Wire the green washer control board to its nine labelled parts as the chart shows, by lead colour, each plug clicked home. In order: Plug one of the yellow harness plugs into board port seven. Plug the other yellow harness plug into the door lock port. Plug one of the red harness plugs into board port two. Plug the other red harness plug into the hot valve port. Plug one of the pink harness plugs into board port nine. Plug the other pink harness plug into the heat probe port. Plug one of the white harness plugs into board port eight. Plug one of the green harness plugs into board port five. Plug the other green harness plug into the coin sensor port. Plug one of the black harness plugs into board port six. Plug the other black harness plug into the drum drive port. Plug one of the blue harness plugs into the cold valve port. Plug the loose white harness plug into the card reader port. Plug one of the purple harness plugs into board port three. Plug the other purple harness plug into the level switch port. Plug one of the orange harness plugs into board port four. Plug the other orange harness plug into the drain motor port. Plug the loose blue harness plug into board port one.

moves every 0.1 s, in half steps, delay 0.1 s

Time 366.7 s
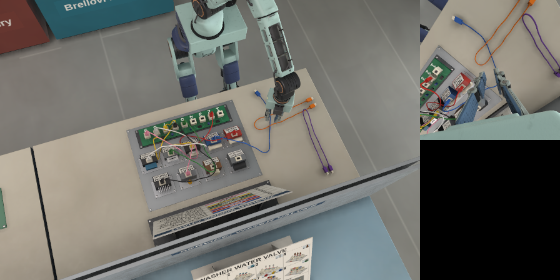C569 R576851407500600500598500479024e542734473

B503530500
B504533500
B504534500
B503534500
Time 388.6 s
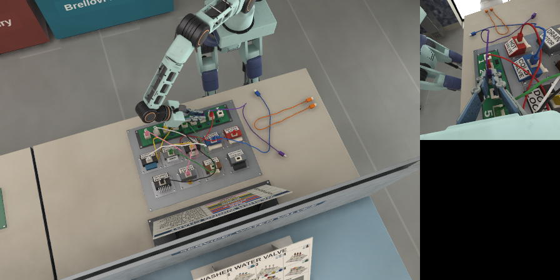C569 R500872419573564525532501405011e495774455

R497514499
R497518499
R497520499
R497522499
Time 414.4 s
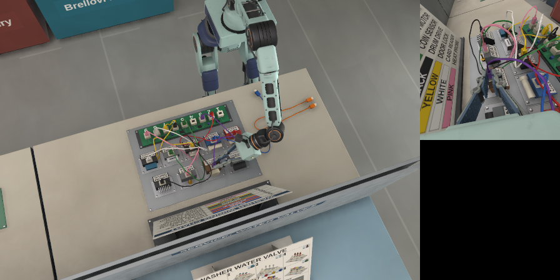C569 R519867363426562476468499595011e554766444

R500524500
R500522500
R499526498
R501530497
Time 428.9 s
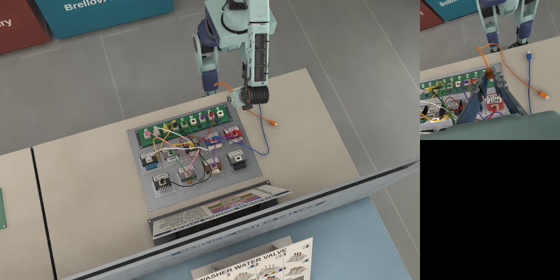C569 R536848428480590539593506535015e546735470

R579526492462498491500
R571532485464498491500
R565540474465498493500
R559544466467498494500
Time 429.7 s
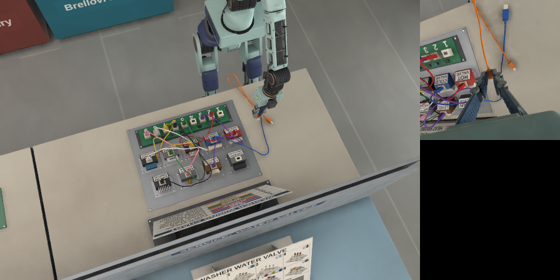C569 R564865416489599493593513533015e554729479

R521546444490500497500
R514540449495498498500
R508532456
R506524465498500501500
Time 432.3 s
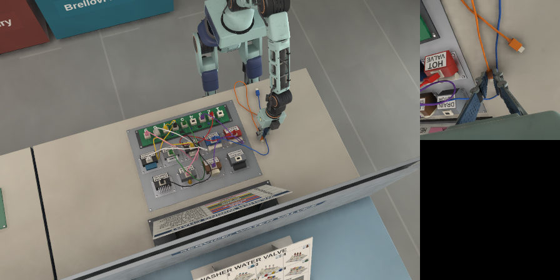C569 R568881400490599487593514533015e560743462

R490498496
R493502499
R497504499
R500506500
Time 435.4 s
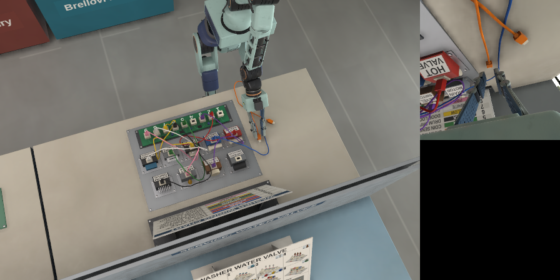C569 R565876401520576439595500531024e552737467

R503502501500502500500
R504506500500508500500
R504510500500512500500
R506510498500514500500
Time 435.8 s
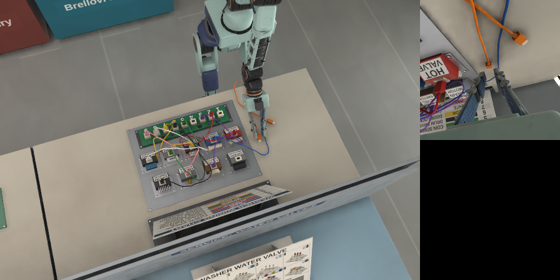C569 R565876401518577438596500528024e554738467

R504510499500514500500
R502510499500512500500
R502510499
R502510499
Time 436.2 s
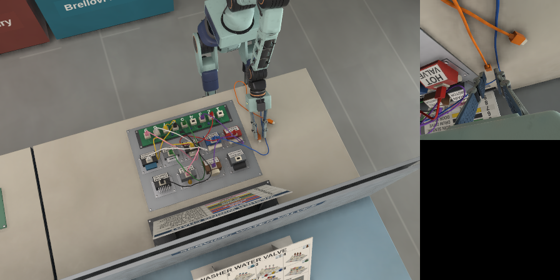C569 R566879400512576437598500519024e560739466

R500512500
R500512500
R500510500
R500508500
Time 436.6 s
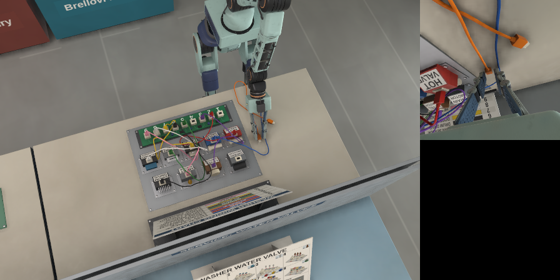C569 R566881400512576437598500519024e561741464

R500508500
R500508500
R500506500
R500500500
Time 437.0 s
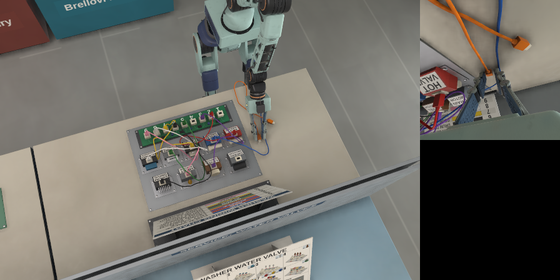C569 R566882400512576437598500519024e561743463

hold
hold
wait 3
R500500504
R500500506500500500476
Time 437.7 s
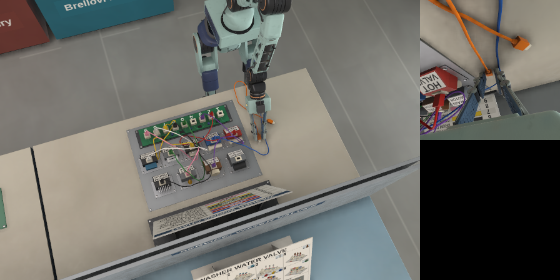C569 R566882400512576437598500519024e561743463

R500500504
hold
hold
hold
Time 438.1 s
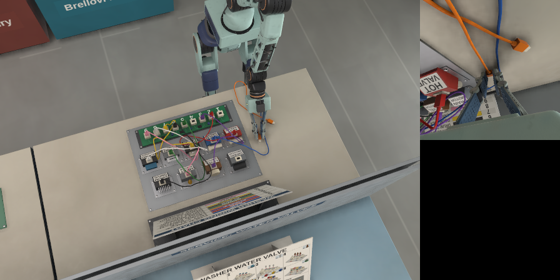C569 R566882401512576437598500519015e561743463

hold
hold
hold
R498478501
R495452504503500501500
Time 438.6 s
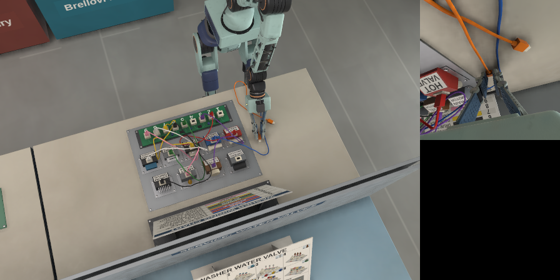C569 R566882401512577437598500519015e561743463

R488428513510500503500
R482416520519498503500
R477424524525498503500
R471436524527498504500
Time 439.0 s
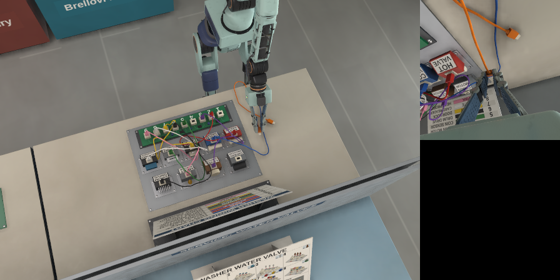C569 R563866404511582444598500519015e555731477

R470452523526498505500
R470460521524498506500
R466464522528498506500
R460462529533496506500
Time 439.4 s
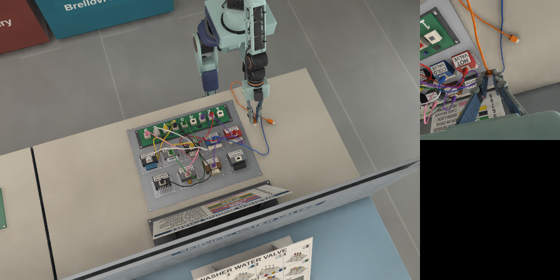C569 R557856409508592460598501520015e540723490

R446458537544496508500
R431456543558494511500
R414462543568494514500
R398472536573494516500
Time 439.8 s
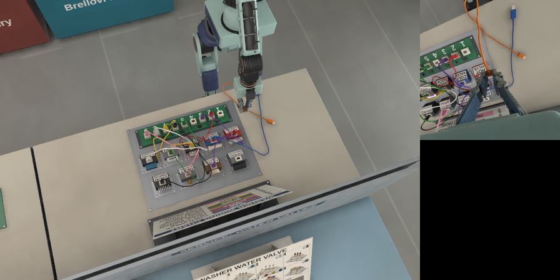C569 R543847417501600495597500524015e532723492

R384488522575492520500
R376506506571492521500
R375528489556494516500
R381544476537496513500
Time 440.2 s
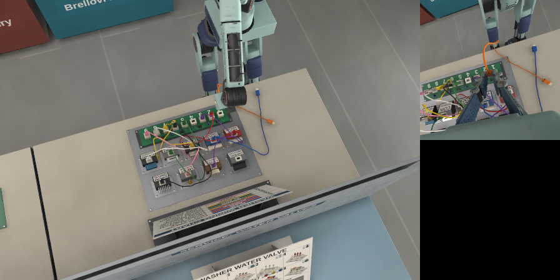C569 R518845421487589545596499529015e524737470

R399556473518498508500e461584436
R423564475
R449564479
R471558486
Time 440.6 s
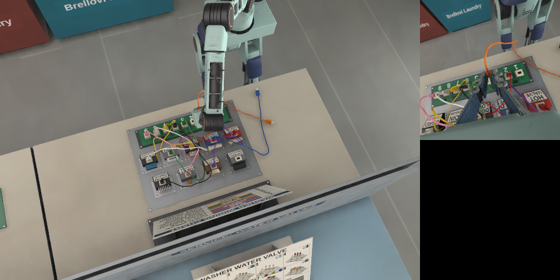C569 R498856416484582555596499529015e516756455

R486546493
R494532496
R497516499
hold
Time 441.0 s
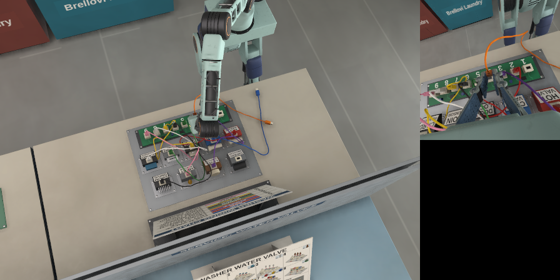C569 R496865414483582555596500529015e514762451

hold
hold
R500502500
R499506498501498502500
R497510497
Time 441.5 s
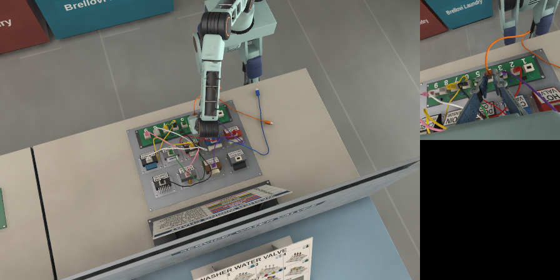C569 R496865414483582555596500530015e514762451

R496510495503498503500
R494510496
R496510495501498502500
R499510498
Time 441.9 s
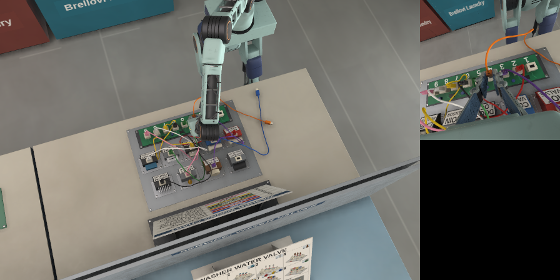C569 R495868413481581556595501531015e515765449

R501510497
R502510499
R503508501
R501506502
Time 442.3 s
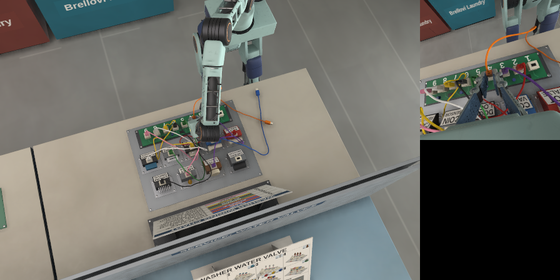C569 R495870413480581556595502531015e515766448

R496504501
R496502500
R497502499
R501502497
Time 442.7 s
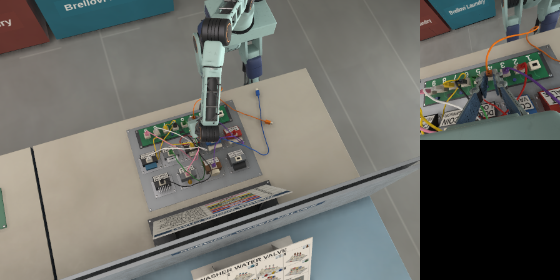C569 R494871413480581555595502531015e515767448

hold
R503502501
R501504504
R500502504
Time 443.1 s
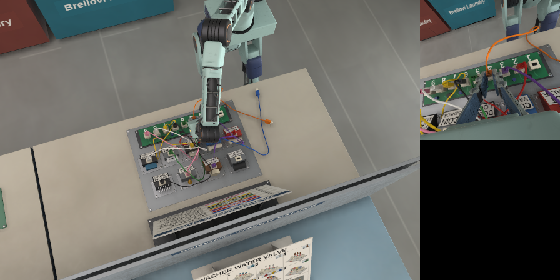C569 R495871413480581556595502531015e515767448

R497502503
R496502500
R497502497
R500502496
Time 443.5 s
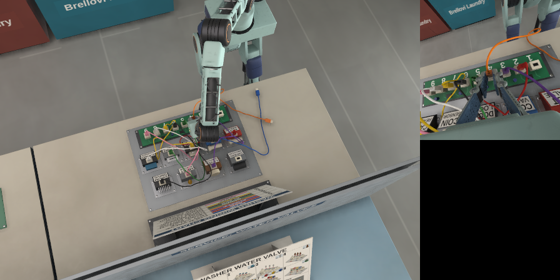C569 R494872413480581555595502531015e515767448

R504502499
R503502501
R501502504
R501504502
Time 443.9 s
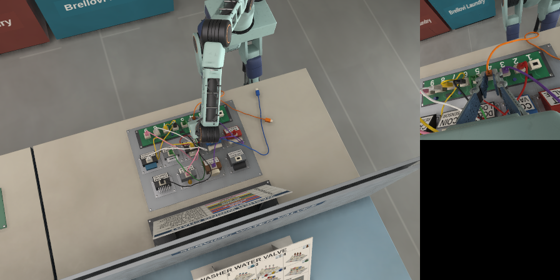C569 R495872413480581556595502531015e515767448

R499504498
hold
hold
hold
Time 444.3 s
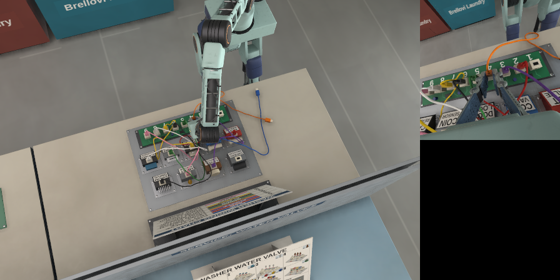C569 R494873413480581556595502531015e515768447

R500502500
R500504500
R500506500
R500508500
R500510500
R500510500
R500512500
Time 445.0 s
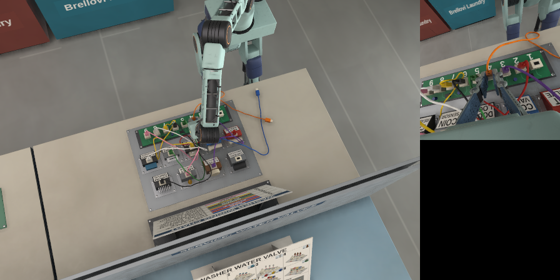C569 R494873413480581556595502531015e515768447

R500514500
R500516500
R500518500
R500520500
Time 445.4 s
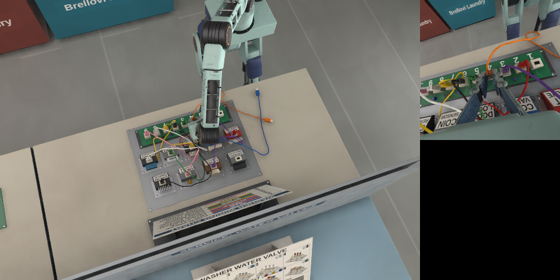C569 R494874413480580556595502531015e515769447

R500518500
R500522500
R500526500
R499502498500500500500
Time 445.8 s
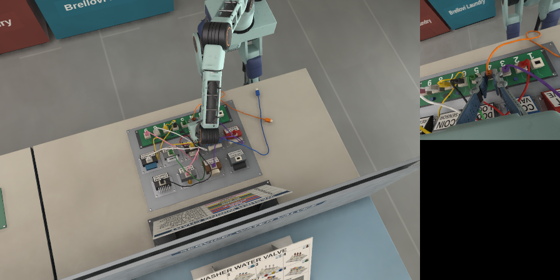C569 R494875413480580556595502531015e515770446

hold
hold
hold
hold
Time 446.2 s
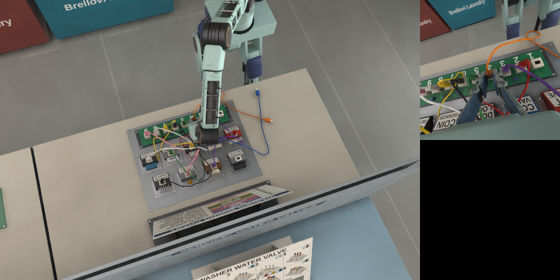C569 R494875413480580556595502531015e515770446

hold
R500502500498500501510
R500502500498500501509
hold
hold
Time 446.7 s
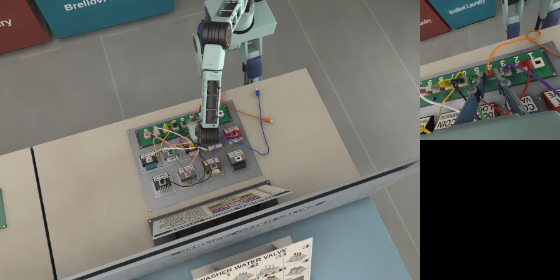C569 R494875413480580556595502531023e515769447

hold
R503492492
R510474481
R513448467
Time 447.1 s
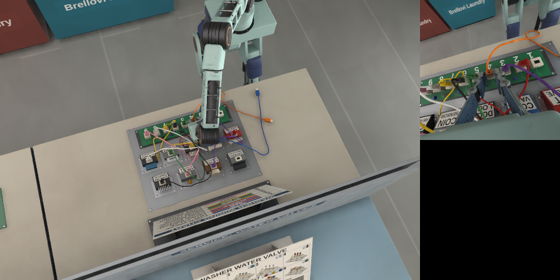C569 R495873412480581556595502531024e515769447

R516424459
R524406469497496497500
R532394489492492497500
R538404519483488494500
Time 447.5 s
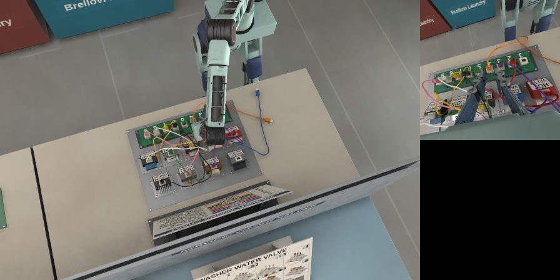C569 R499856405480582554594501533024e519766447

R544426541475482491500
R551446557471476486500e507376616
R560460564469472482500
R572468568464468475500
